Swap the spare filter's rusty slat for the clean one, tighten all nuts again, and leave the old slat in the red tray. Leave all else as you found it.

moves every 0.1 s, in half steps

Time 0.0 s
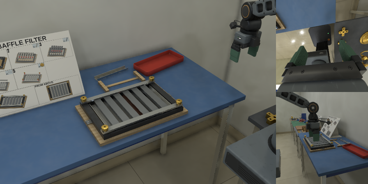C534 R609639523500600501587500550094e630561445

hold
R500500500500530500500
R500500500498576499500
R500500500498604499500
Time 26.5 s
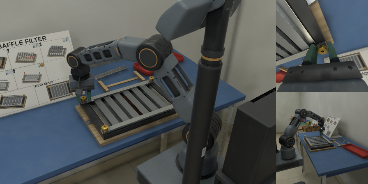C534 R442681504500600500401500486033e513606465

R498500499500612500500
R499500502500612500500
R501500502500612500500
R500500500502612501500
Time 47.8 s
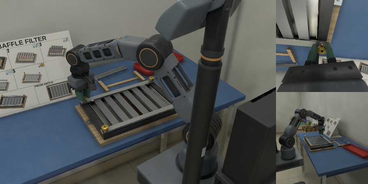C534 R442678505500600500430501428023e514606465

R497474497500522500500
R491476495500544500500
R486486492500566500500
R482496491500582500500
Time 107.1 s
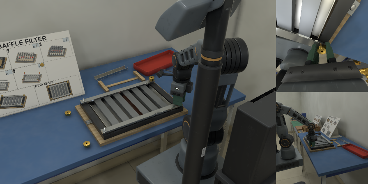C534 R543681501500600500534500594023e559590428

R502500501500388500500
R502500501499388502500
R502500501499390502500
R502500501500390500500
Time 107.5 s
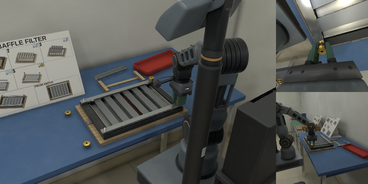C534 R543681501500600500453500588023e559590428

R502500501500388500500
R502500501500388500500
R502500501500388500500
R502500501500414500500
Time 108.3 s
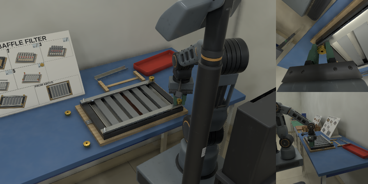C534 R544681501500600501400500504023e559590427

hold
hold
R500500500
R500500500500508500500
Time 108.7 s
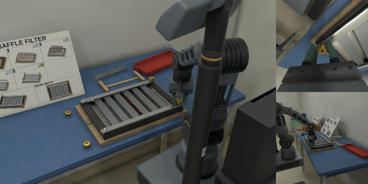C534 R544681501500600501400500505033e559590428

R500500500500546500500
R500500500500588500500
R500498500500608500500
R500500500500612500500
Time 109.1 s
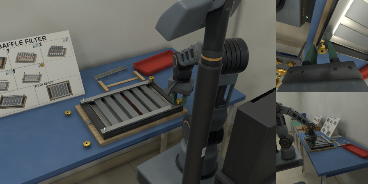C534 R544681501500600500417500556033e559590428

R500500500500612500500
R500500500500612500500
R500500500500612500500
R500500500498612499500
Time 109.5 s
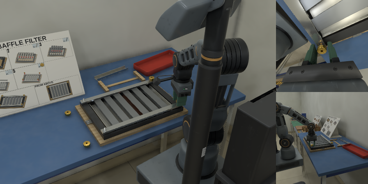C534 R544681501500600501478499597033e559590427

R500500500499612498500
R500500500501610498500
R500500500500610500500
R500500500500612500500
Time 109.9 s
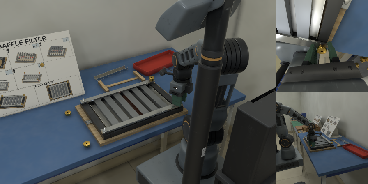C534 R544681501500600500566500575033e558590428

R500500500501612498500
R500500500501612498500
R500500500500612500500
R500500500500610500500
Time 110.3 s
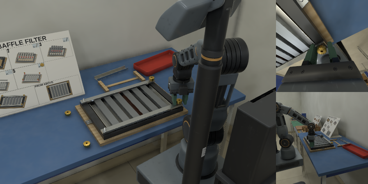C534 R544681501500600500600500500033e559590428

R500500500500610500500
R500500500500612500500
R500500500500612500500
R500500500501612498500
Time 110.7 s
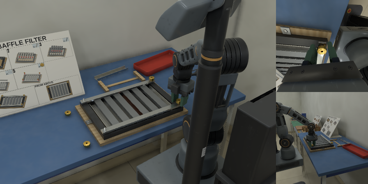C534 R544681501500600500574500432033e558590428

R500500500501612498500
R500500500500610500500
R500498500500610500500
R500498500501612498500
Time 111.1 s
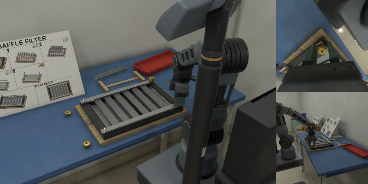C534 R544681501500600500488500401033e558590428

R500500500501612498500
R500500500500604500467
R500500500500564500500
R500500500500522500500
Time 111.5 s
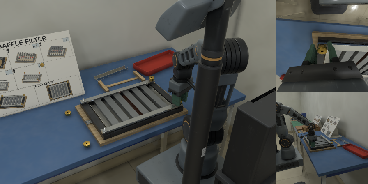C534 R544680501500600500427500432029e558590428

hold
hold
hold
R499500502500492500500
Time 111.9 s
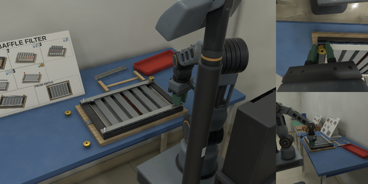C534 R544680501500600500426500433023e558590428

R499500502500452500500
R499500502502410501500
R499500502500392500500
R499500502499388502500
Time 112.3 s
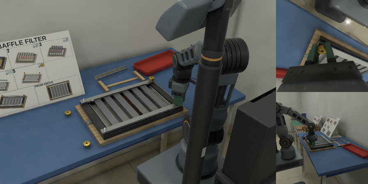C534 R544680501500600500473500404023e559590428

R500500500499388502500
R500500500499388502500
R500500500499388502500
R500500500499388502500
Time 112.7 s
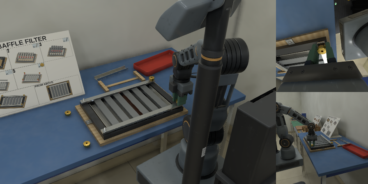C534 R544680501500600500554500416023e559590427

R500500500499388502500
R500500500499388502500
R500500500498388501500
R500500500498390501500
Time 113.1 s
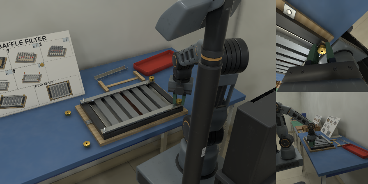C534 R544680501500600500599500485023e559590428

R500500500499390502500
R500500500500388500500
R500500500500388500500
R502500501499388502500
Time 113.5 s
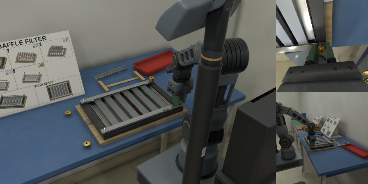C534 R543680501500600500577499564023e559590428

R502500501499388502500
R502500501499388502500
R502500501500388500500
R502500501500388500500
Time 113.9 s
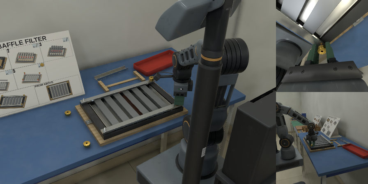C534 R543680501500600501503499600023e559590427

R502500501498388499500
R502500501498388499500
R502500501499390502500
R502500501499390502500
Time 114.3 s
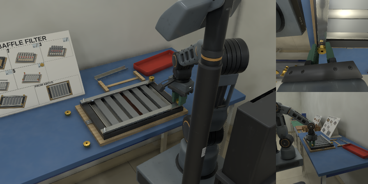C534 R543680501500600501428500569023e559590427

R502500501500388500500
R502500501500396500500
R501500502500434500500
hold
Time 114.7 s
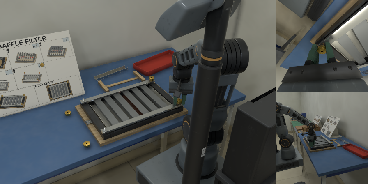C534 R544680501500600501400500506023e559590427

hold
hold
R501500502500500500510
hold
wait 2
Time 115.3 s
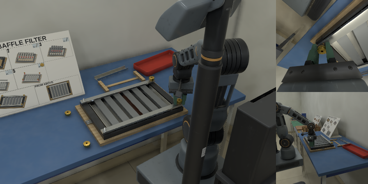C534 R544680501500600501400500504025e559590427

hold
hold
R500500500500526500500
R500500500500572500500
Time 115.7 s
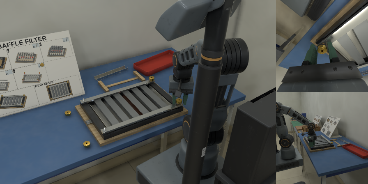C534 R544680501500600501401500512033e559590427

R500500500500602500500
R500500500500610500500
R500500500500612500500
R500500500498612499500
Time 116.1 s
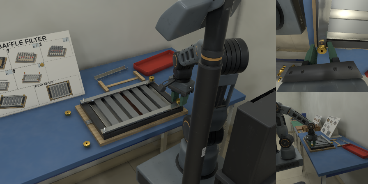C534 R544680501500600501440499580033e559590427

R500500500498610499500
R500500500501610498500
R500500500501612498500
R500500500500612500500
